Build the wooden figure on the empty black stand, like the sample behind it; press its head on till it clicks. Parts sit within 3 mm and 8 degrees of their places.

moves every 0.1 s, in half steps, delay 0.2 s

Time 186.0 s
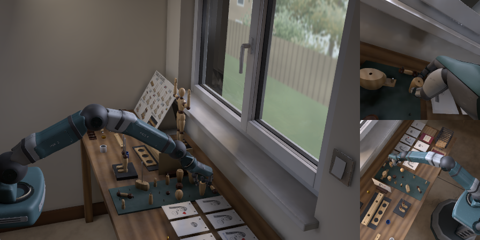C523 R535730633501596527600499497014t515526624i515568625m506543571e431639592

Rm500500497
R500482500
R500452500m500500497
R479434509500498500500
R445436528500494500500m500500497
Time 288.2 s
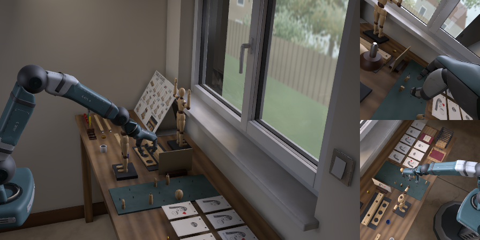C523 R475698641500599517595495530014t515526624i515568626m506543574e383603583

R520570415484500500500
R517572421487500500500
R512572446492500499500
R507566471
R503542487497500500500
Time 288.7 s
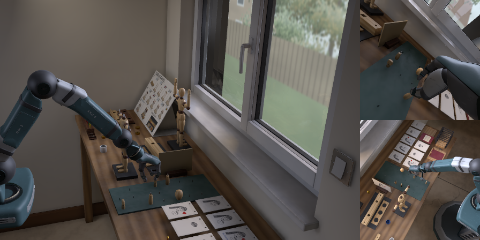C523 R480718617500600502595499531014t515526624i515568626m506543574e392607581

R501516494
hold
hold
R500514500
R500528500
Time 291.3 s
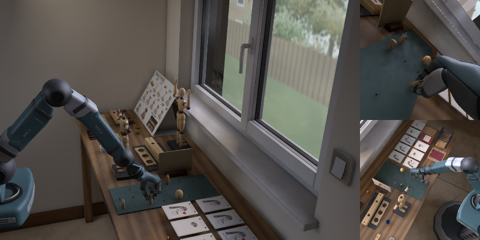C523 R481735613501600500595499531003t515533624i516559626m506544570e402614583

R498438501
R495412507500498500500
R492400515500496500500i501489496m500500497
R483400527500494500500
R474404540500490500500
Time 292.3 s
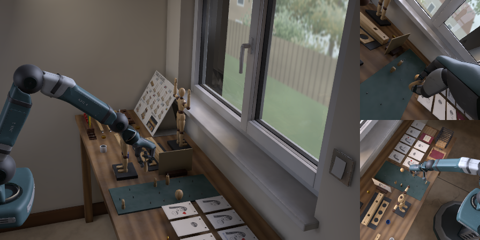C523 R474699624501600500592499540004t515533625i516558626m507545563e379601579

R459420563501486502500
R459420563501486502500
R462420563500484500500
R460418562500484500500
R460424562500486500500
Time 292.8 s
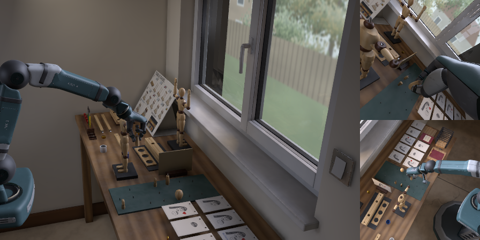C523 R464678640501600501585499552004t516533625i516558626m507545562e369597577

R465446552501488502500
R475472539501492502500
R487492522500496500500
R495498509500498500500
R497500503
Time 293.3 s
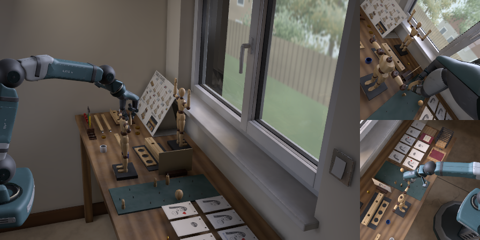C523 R455662653501600501579499562004t516533625i516558626m507545562e365597578

hold
hold
hold
R500502500
R500508500
R500512500
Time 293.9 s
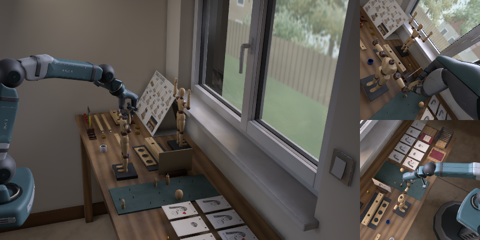C523 R454662654501600501578499562004t516533625i516558626m507545562e365597578

R500512500
R500510500
R500510500
R500510500
hold
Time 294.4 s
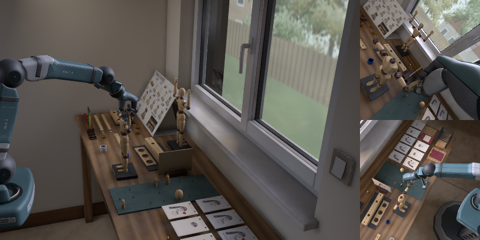C523 R454664654501600501578499562004t516533625i516558626m507545562e366597578

hold
R500500500
hold
R500502500
R500510500
R502518499
R502516499
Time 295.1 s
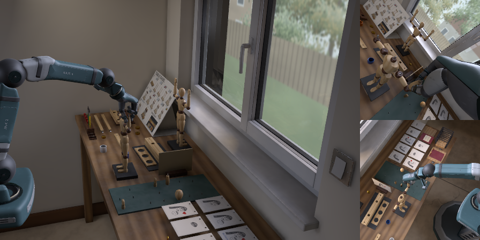C523 R454666654501600501578499562004t516533625i516558626m507545562e366597578

hold
hold
hold
Rt501506498i501495498
R500498500t499500500i500499500
Rt500498500i500502500
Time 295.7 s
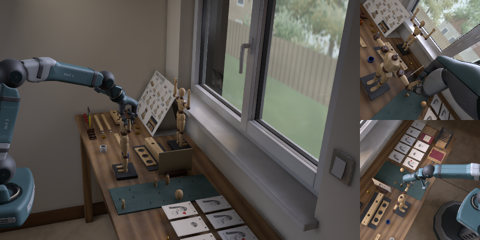C523 R454669654501600501578499562004t516533625i516558626m507545562e366597579

R500498500t500496500i499504500
R500498500t500492499i499510499m500500502
R502496499t500494500m500497504
R508484491500502500500t500497500i500505500m500500505
R516478479500506500500m500498505
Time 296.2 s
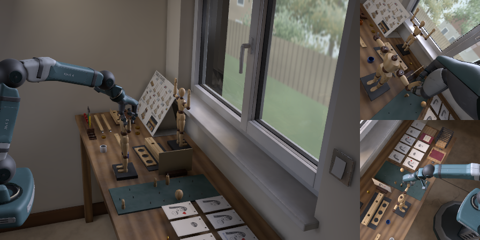C523 R454668654501600501578499562011t515528624i515563626m507545563e366597579

R530512462501512502500t500501500i500499500m500500503
R543554449501518502500t500501500m500498504
R552580441501520502500
R554582440501520502500m500500502
R551582439503520500500m500500502
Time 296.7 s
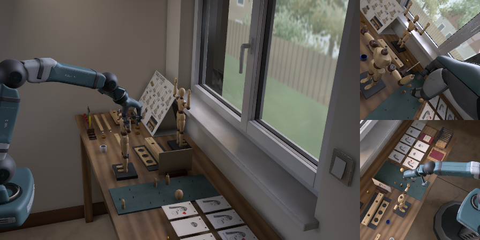C523 R460671647500600501583499556015t515525624i515568625m507543569e368597578

R552582441503518500500
R556584448503516500500m500501502
R559588461503514500500
R560592481503512500500
R561592501503508500500m499501501
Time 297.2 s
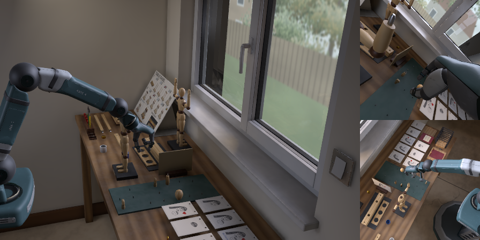C523 R474692633499600504591499541014t515526624i515568625m507542572e379601580

R559586527
R555580548503498500500
R548570567503496500500
R541562578503494500500
R534550576502492499500
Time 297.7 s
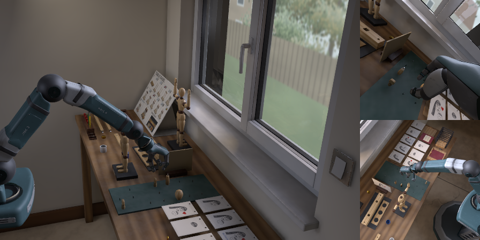C523 R489715636498600505593500536015t515526624i515568625m506543574e398613589

R527538564502494499500
R515520537502496499500
R503506516
hold
hold
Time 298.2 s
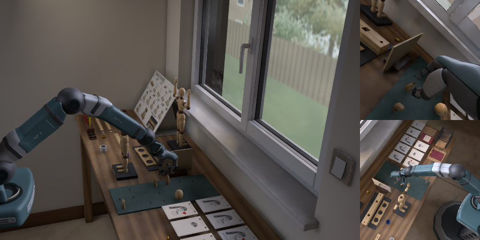C523 R497728652497600506592500540015t515526624i515568625m506543574e409627598

hold
R500498500
hold
R500498500
hold
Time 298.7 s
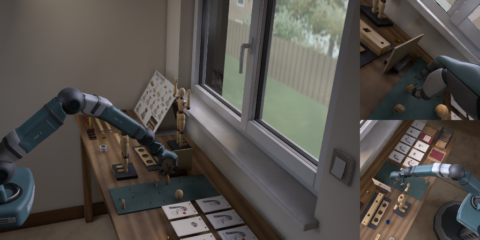C523 R497727652498600507592499540015t515526624i515568625m506543574e409627598

hold
R502514499
R502530499
R502538499
R500534500
R500518500
R500508500
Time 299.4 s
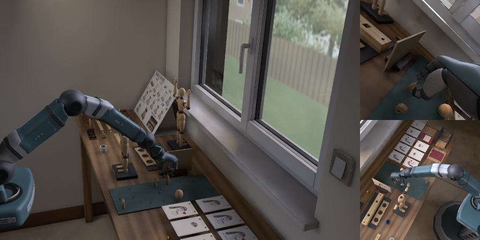C523 R497732652498600506592499540015t515526624i515568625m506543574e410629599

hold
hold
Rt500505500i500495500
hold
Rt500505500i500495500
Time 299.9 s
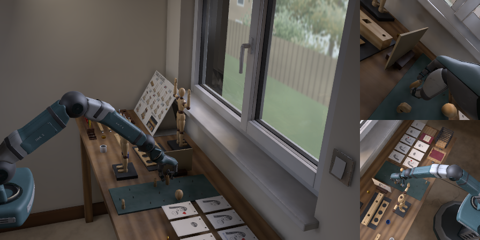C523 R497735652498600507592499540015t515526624i515568625m506543574e411630600

Rt500504500i501495500
Rt500504500i501495500
Rt500504500i501495500
Rt500501500i500498500
Rt500505498i500495498m500500499
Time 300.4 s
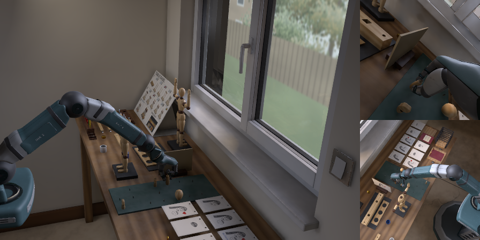C523 R497735652498600507592499540005t515532625i516561626m506543574e411630600

Rt501509497i501491497m500500497
Rt501511496i502490496
Rt501510497m500500497
Rt501510497i502490497m500500497
Ri501490497m500500497
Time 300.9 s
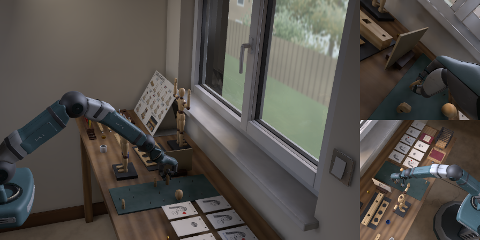C523 R497735652498600507592499540003t515533624i516559625m506544571e411630600

Rm500500497
hold
Rm500500497
hold
Rm500500497
hold
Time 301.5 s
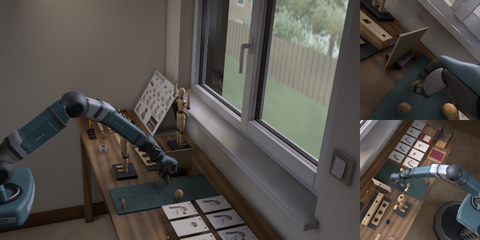C523 R497735652498600507592499540003t515533624i516559625m506544567e411630600

Rm500501498
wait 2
R500470500
R500436503
R496414524500496500500
R493412548500492500500
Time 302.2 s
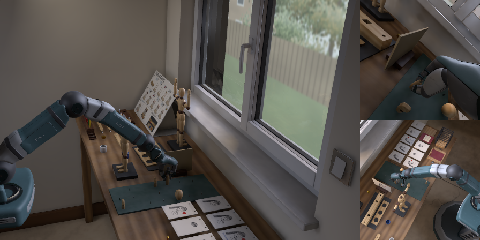C523 R497734652498600506592499540004t515533624i516559625m506545563e411629599

R492412562500490500500
R487412566500490500500
R481412565500490500500
R473416564500490500500
R462418560500488500500
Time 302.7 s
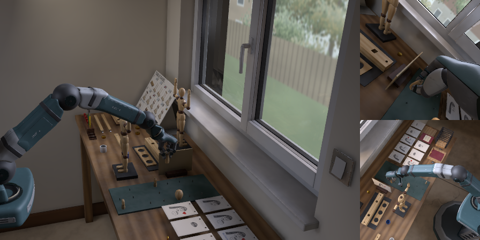C523 R495710664498600506589499546004t515533624i516559625m506545563e404623600

R449422558500488500500
R437428555500488500500
R430432550500488500500
R423436546500486500500
R417440544500486500500
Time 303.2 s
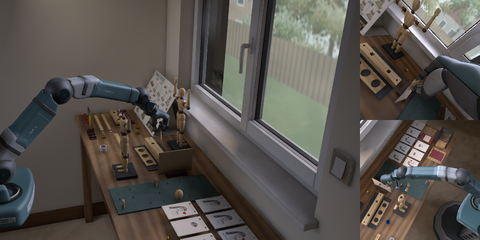C523 R485689679497600506583499555004t515533624i516559625m506545563e397618603

R411444540500486500500
R410446539500486500500
R409448537498484501500
R409448537498484501500
R410448539500484500500
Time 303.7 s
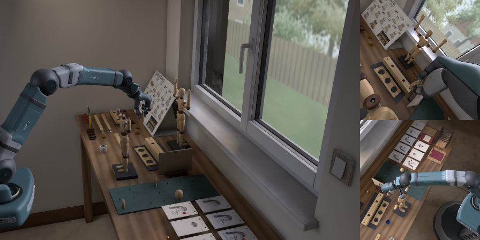C523 R463674690497600506576498565004t515533624i516559625m506545563e385610602

R411452537501486502500
R425470531500488503500
R444490523500490500500
R470500514500494500500
R488500505
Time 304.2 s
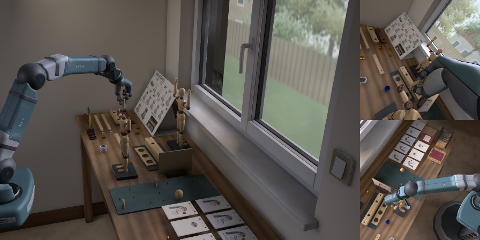C523 R441662698495600505566499575004t515533624i516559625m506545563e375606600

hold
hold
hold
R501506502
R501510502
R501512502
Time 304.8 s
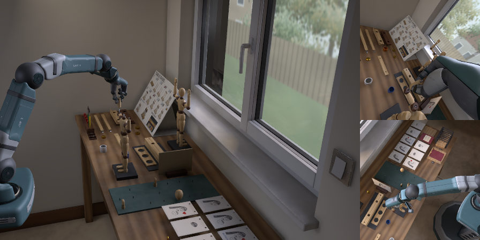C523 R438662700495600505564499577003t515533624i516559625m506545563e374605600

R500510500
R500510500
R502512499
R502510499
hold
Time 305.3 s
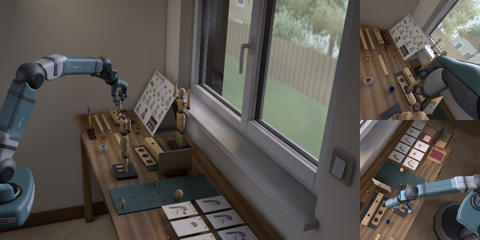C523 R438665701495600505564499577004t515533624i516559625m506545563e374605601

hold
R499510498
R499520498
R500516500
R500506500
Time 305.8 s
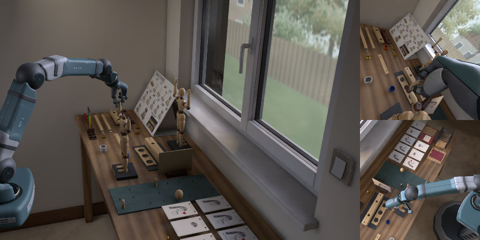C523 R438667700495600505564499577003t515533624i516559625m506545563e374606601

hold
hold
Rt501505499i501495499
Rt500499500i500499500
R500498500t500498500i500502500
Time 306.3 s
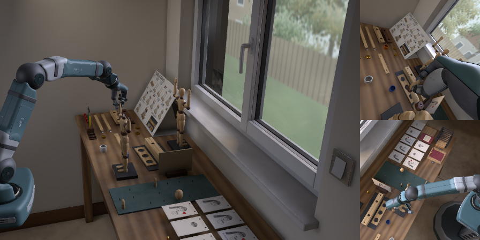C523 R438669700495600505564499577004t515533624i516559625m506545563e374606601

Rt500496500i500504500
R500498500t500495500i499507500m500500502
R499492498m500499505
R499468496m500499504
R498446486500502500500m500498505
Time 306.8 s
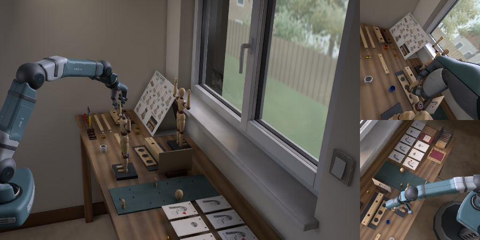C523 R438668700495600505564499577010t515529624i516564626m506545564e374606601

R496464449503508503500m500498504
R494496411504516505500m500499504
R492522390504520505500
R490534388504520505500m500501502
R492540390504520505500
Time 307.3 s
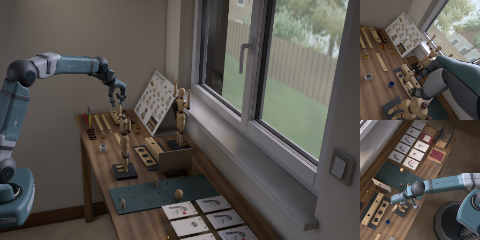C523 R437662691494600507569499573013t515527624i515568626m506542571e370601593

R494540390505522503500m500501502
R495540387504522505500
R495540387504524505500
R497542390504526505500
R503546391504526505500
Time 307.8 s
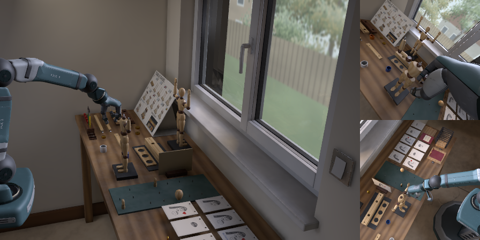C523 R434672662493599514581498558014t515527624i515568626m506543573e358595574

R510552393503528503500
R515558396504530502500
R522564401504530502500
R530568405504530502500
R539574413504530502500
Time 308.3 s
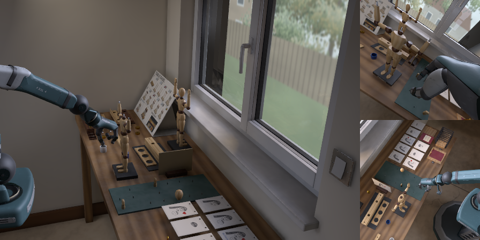C523 R435686633494598521594498533014t515527624i515567626m506543574e348594564

R546580420504530502500
R551582427503528500500
R553584430503526500500
R553586432503526500500
R551588437503524500500
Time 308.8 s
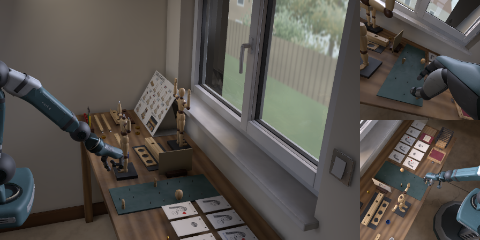C523 R443704615499597526600499510014t515527624i515567626m506543574e356595569

R538584455502516499500
R521574475500508500500
R508546488
R505518493
hold
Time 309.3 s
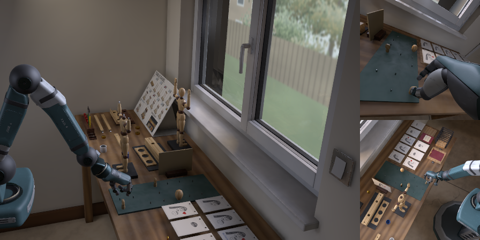C523 R453726603502596528600500493014t515527624i515567626m506543574e379600574

R502500499
hold
R500500500
R500508500t500503500i500495499
R500522500t501512497i502486496m500500498
R501532502t500505499i500494499m500501500
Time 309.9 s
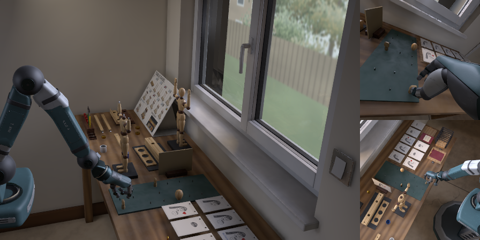C523 R453727603503596527600499493014t515527624i515567626m506543574e382601575

R500536503t501513496i502488496m500500498
R498526501t500499501i500502501m500500501
R500512500t500494502i499507502m500500502
Rt499492503i498510503m500500502
Ri499506501
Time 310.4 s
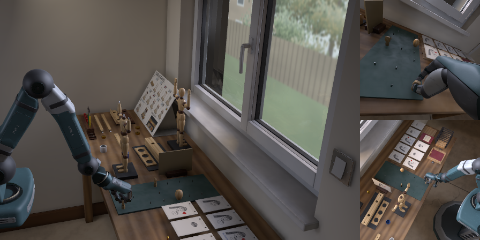C523 R453734603502596527600500493000t516535623i517558624m506543573e389604577

Rt500498500i500501500
Rt500508500i500494500
Rt500508499i500495500
Ri500495500
Rt500506500i501494500
Rt500504500
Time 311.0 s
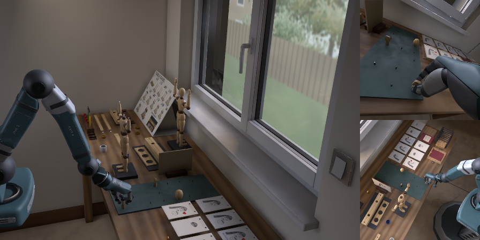C523 R453734603502596527600500493003t515534625i515561626m506543574e389604577

Rt500504500i501494500
Rt500503498i500496498
Rt501507497i501492497m500500497
Rt501510496i501491496
Rt501509497m500500497
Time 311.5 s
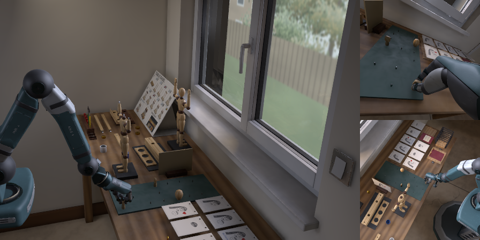C523 R453734603502596527600499493000t515537625i516557626m506543574e389604577

Rt501509497m500500497
Ri502491497m500500497
Rm500500497
hold
Rm500500497
R500484500
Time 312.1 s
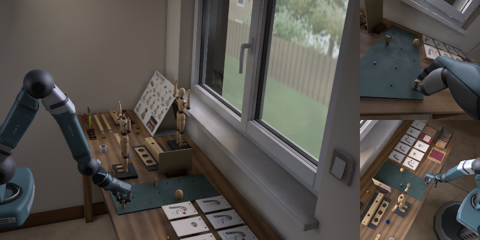C523 R453734603502596527600500493000t515538624i517556626m506544569e389604577

R500454500
R499424508500498500500m500500497
R501408526500494500500
R501402541500490500500
R501402548500488500500m500501498
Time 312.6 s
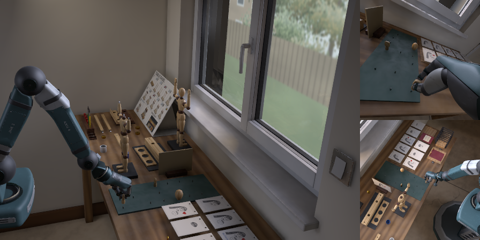C523 R454726603502596528600499493000t515538624i517556626m506544565e381600575

R500402550500488500500
R500402550500488500500
R501402551500488500500
R501402551500490500500
R501402551501490502500
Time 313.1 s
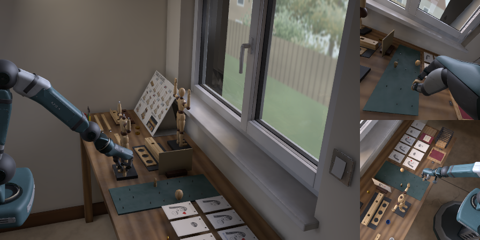C523 R454700615500596527600499503000t515538624i517556626m507545562e362595570

R500404550500490500500
R499402552500490500500
R499404552500490500500
R499404555500490500500
R501406557500488500500
